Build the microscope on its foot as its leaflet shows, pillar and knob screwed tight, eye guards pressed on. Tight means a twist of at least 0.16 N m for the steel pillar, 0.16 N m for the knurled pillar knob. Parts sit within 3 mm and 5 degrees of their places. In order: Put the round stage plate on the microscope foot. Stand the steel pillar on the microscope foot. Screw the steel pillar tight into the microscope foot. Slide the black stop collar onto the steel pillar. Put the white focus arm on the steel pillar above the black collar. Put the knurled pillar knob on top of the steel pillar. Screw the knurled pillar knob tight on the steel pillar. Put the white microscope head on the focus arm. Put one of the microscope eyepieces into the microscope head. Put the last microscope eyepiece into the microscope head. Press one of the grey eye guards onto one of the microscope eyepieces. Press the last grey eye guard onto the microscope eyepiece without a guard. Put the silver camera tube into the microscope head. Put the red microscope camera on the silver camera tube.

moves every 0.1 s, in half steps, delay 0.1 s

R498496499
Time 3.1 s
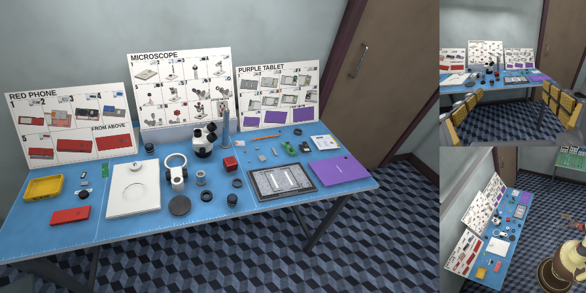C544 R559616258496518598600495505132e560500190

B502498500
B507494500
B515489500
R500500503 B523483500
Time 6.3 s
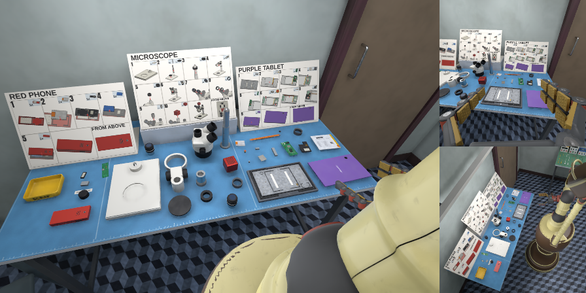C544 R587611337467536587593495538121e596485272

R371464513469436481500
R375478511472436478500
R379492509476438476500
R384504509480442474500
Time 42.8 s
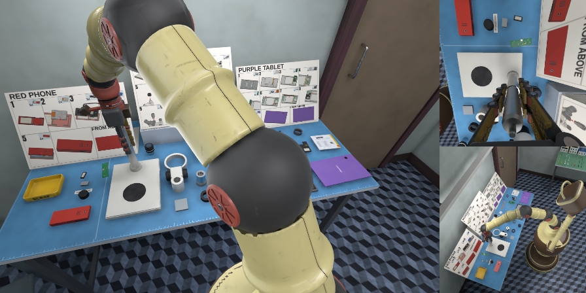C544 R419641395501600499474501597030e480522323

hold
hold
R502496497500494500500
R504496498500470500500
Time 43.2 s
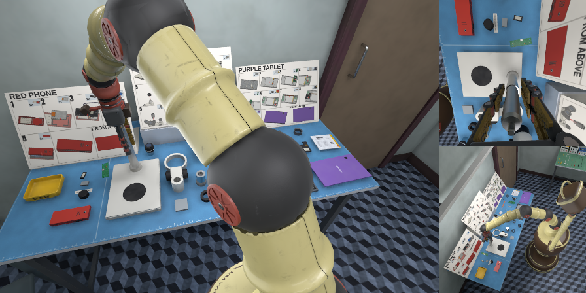C544 R419641395501600499474501597040e479522323

R503496500500442500500
R503496500500410500500
R501496498500390500500
R502496497499382502500
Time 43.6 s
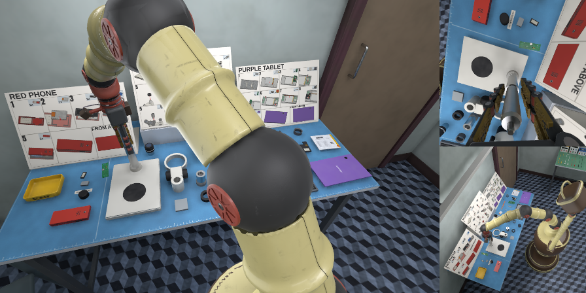C544 R419641395501600499431501573040e479523323

R502496497499380502500
R504496498499378502500
R503498500500378500500
R503496500500378500500
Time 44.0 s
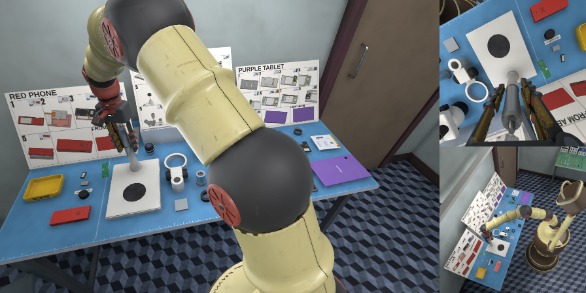C544 R419641395501600499400501506040e480523323

R502496497500378500500
R502496497499380502500
R502496497499380502500
R503496500499378502500
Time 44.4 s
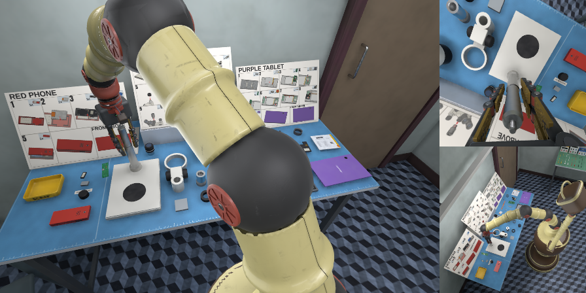C544 R419641395501600499440500420040e479523323

R501496498502378501500
R501498498502380501500
R502496497500380500500
R502496497500378500500
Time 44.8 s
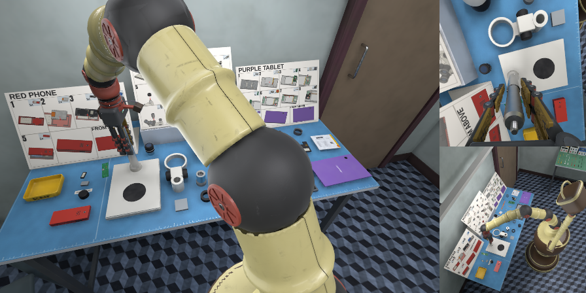C544 R419641395501600499522499402040e479523323

R501496498499378502500
R501496498499378502500
R503496500500380500500
R504496498500380500500
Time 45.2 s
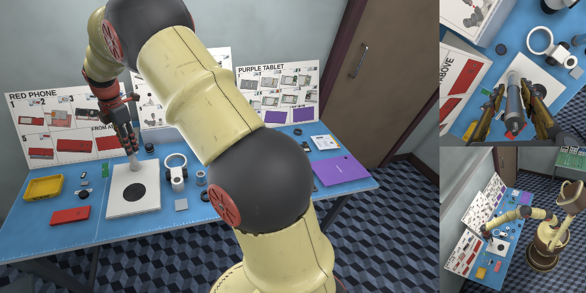C544 R419641395501600499589499455040e479523323

R502496497499382502500
R502494497500398503500
R501496498502420501480
R502496497500454500500
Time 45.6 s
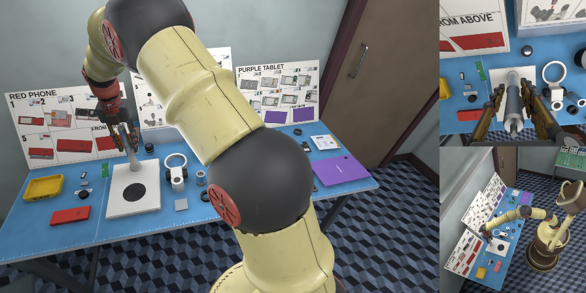C544 R419641395501600499595500530040e480523323

hold
hold
hold
hold
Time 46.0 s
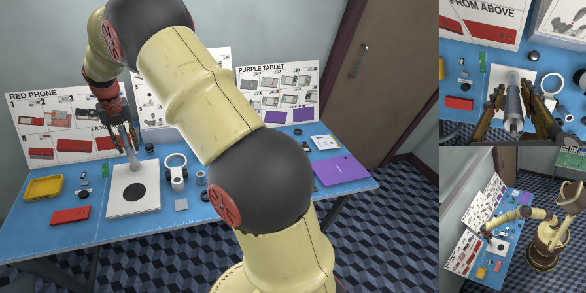C544 R419641395501600499590499543038e479523323

hold
hold
hold
hold
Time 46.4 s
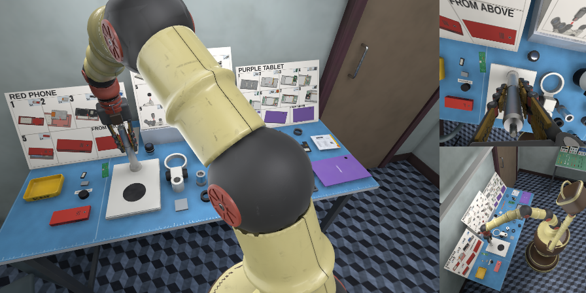C544 R419641395501600499590500543029e479523323

R501496498500504500500
R501496498500528500500
R501496498502558501500
R501496498502590501500
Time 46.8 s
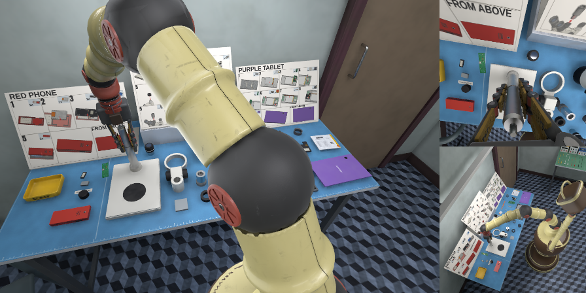C544 R419641395501600499593499536028e479523323

R501496498500610500500
R501496498500620500500
R501496498500622500500
R501496498501622498500
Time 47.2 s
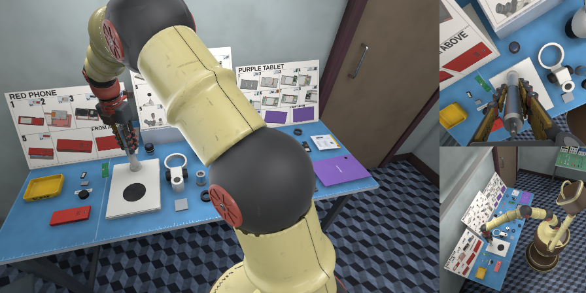C544 R419641395501600499593499464028e480523323

R501496498501620498500
R501496498500620500500
R500496500500622500500
R500496500500622500500
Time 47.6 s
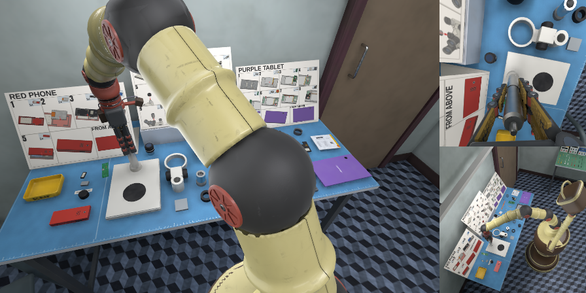C544 R419641395501600499533499406028e479523323

R500496500500622500500
R500496500502622501500
R500496500502622501500
R500496500503620500500
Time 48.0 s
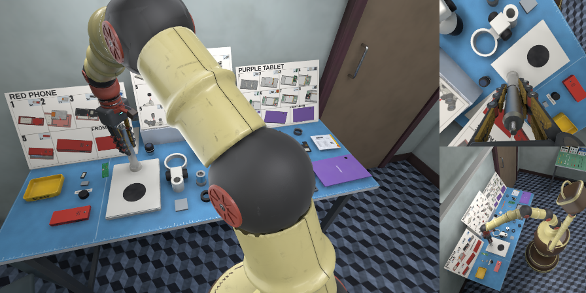C544 R419641395501600499439499421028e479523323

R500496500503620500500
R500496500503622500500
R502496501503622500500
R502496501501622498500
